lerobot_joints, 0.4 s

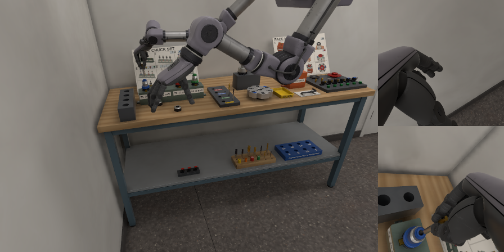R joints 41 8 52 -18 -65 44, 676 -413 1037, 0 1 -100, 72 -69 -1, 1, tips 15 36 124, 21 52 125, 5 53 125, -12 43 56, -28 40 51. L joints 20 -3 102 -3 -85 -1, 569 255 1086, 0 0 -100, -100 0 0, 96, tips 15 12 123, 26 -105 124, 5 -106 125, -16 -106 122, -40 -102 103. Torso joints 635. Base. Camera 612 882 1357, -12 -86 -49, -98 17 -5
{"right_j1.pos": 41.2, "right_j2.pos": 7.6, "right_j3.pos": 51.6, "right_j4.pos": -18.5, "right_j5.pos": -65.1, "right_j6.pos": 44.2, "right_grip.pos": 1, "right_thumb_x.pos": 15.0, "right_thumb_y.pos": 36.3, "right_thumb_z.pos": 123.9, "right_index_x.pos": 20.8, "right_index_y.pos": 51.5, "right_index_z.pos": 125.3, "right_middle_x.pos": 5.0, "right_middle_y.pos": 52.6, "right_middle_z.pos": 125.0, "right_ring_x.pos": -11.8, "right_ring_y.pos": 42.9, "right_ring_z.pos": 55.6, "right_little_x.pos": -27.7, "right_little_y.pos": 40.0, "right_little_z.pos": 50.6, "left_j1.pos": 20.0, "left_j2.pos": -2.9, "left_j3.pos": 101.6, "left_j4.pos": -2.7, "left_j5.pos": -84.6, "left_j6.pos": -0.6, "left_grip.pos": 100, "left_thumb_x.pos": 15.0, "left_thumb_y.pos": 12.0, "left_thumb_z.pos": 123.1, "left_index_x.pos": 25.9, "left_index_y.pos": -105.4, "left_index_z.pos": 124.4, "left_middle_x.pos": 5.0, "left_middle_y.pos": -106.2, "left_middle_z.pos": 125.3, "left_ring_x.pos": -16.1, "left_ring_y.pos": -106.3, "left_ring_z.pos": 121.7, "left_little_x.pos": -39.7, "left_little_y.pos": -102.0, "left_little_z.pos": 103.2, "t1.pos": 635.1, "forward.pos": 0.0, "left.pos": 0.0, "turn_left.pos": 0.0}

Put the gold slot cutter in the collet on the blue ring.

{"right_j1.pos": 40.7, "right_j2.pos": 8.0, "right_j3.pos": 49.8, "right_j4.pos": -17.2, "right_j5.pos": -61.9, "right_j6.pos": 45.3, "right_grip.pos": 0, "right_thumb_x.pos": 16.0, "right_thumb_y.pos": 47.2, "right_thumb_z.pos": 120.0, "right_index_x.pos": 20.8, "right_index_y.pos": 46.1, "right_index_z.pos": 123.3, "right_middle_x.pos": 5.0, "right_middle_y.pos": 46.1, "right_middle_z.pos": 121.5, "right_ring_x.pos": -11.6, "right_ring_y.pos": 42.1, "right_ring_z.pos": 56.2, "right_little_x.pos": -27.5, "right_little_y.pos": 40.1, "right_little_z.pos": 50.6, "left_j1.pos": 20.0, "left_j2.pos": -2.9, "left_j3.pos": 101.6, "left_j4.pos": -2.7, "left_j5.pos": -84.6, "left_j6.pos": -0.6, "left_grip.pos": 100, "left_thumb_x.pos": 15.0, "left_thumb_y.pos": 12.0, "left_thumb_z.pos": 123.1, "left_index_x.pos": 25.9, "left_index_y.pos": -105.4, "left_index_z.pos": 124.4, "left_middle_x.pos": 5.0, "left_middle_y.pos": -106.2, "left_middle_z.pos": 125.3, "left_ring_x.pos": -16.1, "left_ring_y.pos": -106.3, "left_ring_z.pos": 121.7, "left_little_x.pos": -39.7, "left_little_y.pos": -102.0, "left_little_z.pos": 103.2, "t1.pos": 635.1, "forward.pos": 0.0, "left.pos": -0.2, "turn_left.pos": 0.0}
